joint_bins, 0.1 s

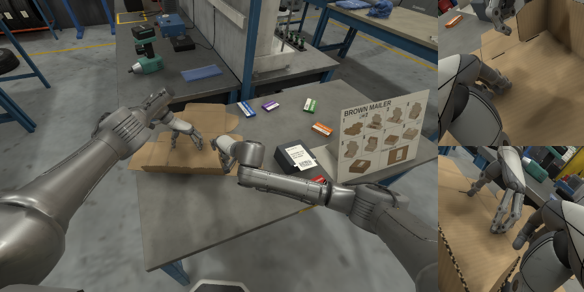R joints 41 29 -70 96 7 -42 54, 633 36 54, 22 17 -96, 75 59 28, 30, tips 14 19 122, 16 82 124, 6 48 81, -11 44 72. L joints 64 17 -36 14 92 -82 -89, 702 186 17, -19 -6 -98, -4 100 -5, 104, tips 9 12 132, 25 -112 135, 7 -113 135, -11 -113 131. Torso joints 803. Base. Head 3 49. Camera 130 3 698, 65 4 -76, 6 -100 0

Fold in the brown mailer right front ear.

125 124 128 130 122 123 129 70 128 128 128 128 128 128 128 128 128 128 128 128 128 128 128 128 128 128 128 229 128 128 128 128 128 128 128 128 128 128 128 128 128 128 128 128 128 128
